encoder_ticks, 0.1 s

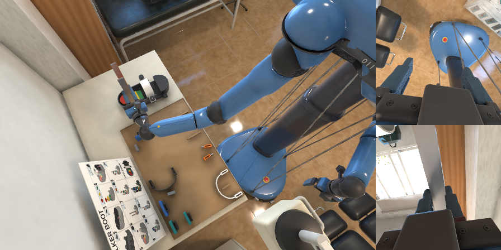R joints 40 22 62 -91 -74 -85, 366 -730 231, -40 -92 0, 92 -40 0, 27. L joints 0 -46 140 0 -95 0, 166 216 104, 0 0 -100, 0 -100 0, 94. Torso joints 755. Base. Camera 563 -199 1121, -26 -22 -94, -63 78 -1
2498,2304,2758,1008,1207,1083,27,2049,1527,3646,2048,971,2047,94,755,0,0,2048

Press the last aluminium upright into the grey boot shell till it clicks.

2498,2306,2747,1005,1207,1092,0,2050,1527,3645,2048,972,2046,94,755,0,0,2048
